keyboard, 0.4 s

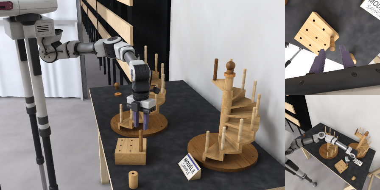R -8 568 1120, 0 100 -1, 81 -1 -58, 36. Base. Camera 746, 0 36 93, 100 0 0

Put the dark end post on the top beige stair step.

> f37 s1
